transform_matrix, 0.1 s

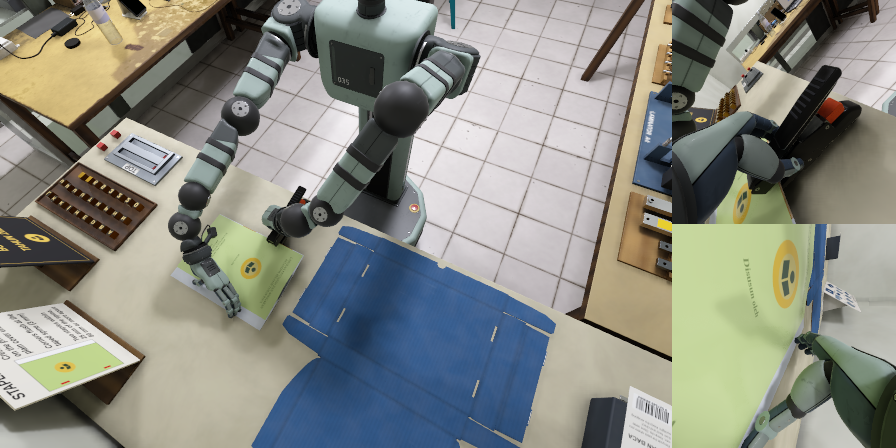R 737 -82 800, 58 -1 -82, 4 100 2, 81, tips 13 -31 89, 17 110 90, 3 110 91, -11 111 88. L 495 -21 846, -13 -2 -99, 7 100 -3, 19, tips 13 -23 104, 18 -55 105, 4 -54 105, -10 -54 102. Base. Camera 773 344 1606, -39 -28 -87, -49 87 -6
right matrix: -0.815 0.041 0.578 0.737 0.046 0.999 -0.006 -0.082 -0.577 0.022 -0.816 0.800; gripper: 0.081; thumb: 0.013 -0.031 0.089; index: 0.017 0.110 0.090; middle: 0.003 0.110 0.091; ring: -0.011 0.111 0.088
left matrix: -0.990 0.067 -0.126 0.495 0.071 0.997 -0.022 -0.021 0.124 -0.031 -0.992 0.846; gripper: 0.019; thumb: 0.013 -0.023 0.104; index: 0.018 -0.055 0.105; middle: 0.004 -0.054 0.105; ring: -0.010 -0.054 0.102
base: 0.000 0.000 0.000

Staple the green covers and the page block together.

right matrix: -0.820 0.046 0.570 0.735 0.042 0.999 -0.021 -0.083 -0.570 0.006 -0.821 0.788; thumb: 0.018 -0.029 0.091; index: 0.024 0.101 0.096
left matrix: -0.989 0.068 -0.129 0.496 0.071 0.997 -0.022 -0.021 0.127 -0.031 -0.991 0.841; gripper: 0.004; thumb: 0.015 -0.052 0.092; index: 0.018 -0.038 0.098; middle: 0.004 -0.045 0.101; ring: -0.010 -0.049 0.101
